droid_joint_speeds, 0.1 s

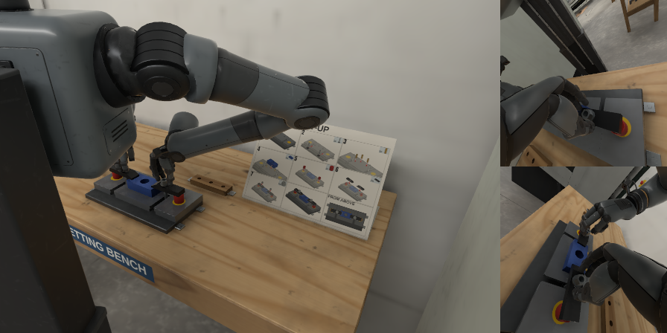R joints 37 68 -86 131 16 -37 45, 382 -72 107, 0 -1 -100, 59 81 -1, 33, tips 17 21 124, 26 71 125, 6 72 125, -13 41 66. L joints 62 42 -78 90 109 -84 -109, 449 90 109, 0 0 -100, 96 29 0, 34, tips 17 -22 123, 26 -72 125, 6 -72 125, -13 -40 66. Torso joints 856. Base. Camera -446 -421 637, 87 9 -49, 11 -99 2

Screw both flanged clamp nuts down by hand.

[1.26, 0.02, -0.94, -0.12, 1.64, 0.77, -1.81, 0.65, 0.000, 0.000, 0.000, 0.000, 0.000, 0.000, 0.000, 0.000, 0.000, 0.000, 0.000, 0.000, -0.26, 0.39, 0.18, 0.37, 0.00, 0.70, 0.96, 0.65, 0.000, 0.000, 0.000, 0.000, 0.000, 0.000, 0.000, 0.000, 0.000, 0.000, 0.000, 0.000, 0.000, 0.000, 0.000, 0.00]
